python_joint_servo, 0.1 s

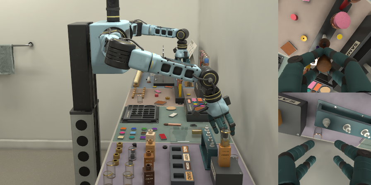R joints 99 83 -115 92 93 -54 -98, 499 -470 958, 33 9 -94, -26 97 0, 38, tips 19 -27 131, 19 27 131, -19 27 131, -19 -27 131. L joints 91 85 -97 107 88 -85 -129, 413 422 997, 0 1 -100, 88 48 0, 0, tips 19 4 131, 19 -8 131, -19 -7 131, -19 5 131. Torso joints 764. Base. Camera 254 -1605 1424, -5 96 -27, 100 5 -2
right.servo_j([1.733, 1.443, -2.010, 1.599, 1.628, -0.946, -1.706])
right.gripper.move(0.038)
right.move_thumb(0.019, -0.027, 0.131)
right.move_index(0.019, 0.027, 0.131)
right.move_middle(-0.019, 0.027, 0.131)
right.move_ring(-0.019, -0.027, 0.131)
left.servo_j([1.588, 1.489, -1.692, 1.870, 1.536, -1.476, -2.255])
left.gripper.move(0.000)
left.move_thumb(0.019, 0.004, 0.131)
left.move_index(0.019, -0.008, 0.131)
left.move_middle(-0.019, -0.007, 0.131)
left.move_ring(-0.019, 0.005, 0.131)
torso.move(0.764)
base.move(0.000, 0.000, 0.000)

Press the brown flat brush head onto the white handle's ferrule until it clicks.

right.servo_j([1.734, 1.445, -2.010, 1.602, 1.626, -0.947, -1.704])
right.move_middle(-0.019, 0.026, 0.131)
right.move_ring(-0.019, -0.026, 0.131)
left.servo_j([1.579, 1.541, -1.693, 1.873, 1.537, -1.456, -2.304])
left.move_thumb(0.018, -0.012, 0.122)
left.move_index(0.019, 0.015, 0.118)
left.move_middle(-0.019, 0.018, 0.116)
left.move_ring(-0.019, -0.018, 0.117)
